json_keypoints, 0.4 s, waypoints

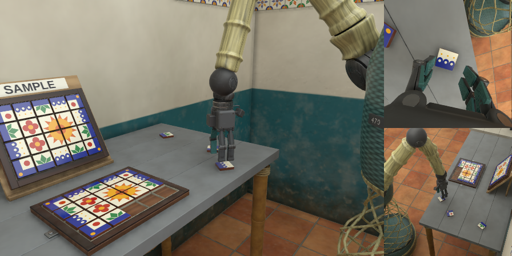R 548 -229 58, 1 1 -100, -17 98 1, 64. Base. Camera 723 670 410, -8 -96 -28, -100 9 -1
{"arm": {"points": [547.1, -229.7, 178.4, 555.4, -270.2, 58.1, 540.7, -187.1, 58.7]}, "base": [0.0, 0.0, 0.000]}

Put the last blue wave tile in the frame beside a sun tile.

{"arm": {"points": [537.4, -239.8, 164.3, 543.6, -281.1, 44.1, 530.6, -197.7, 44.4]}}
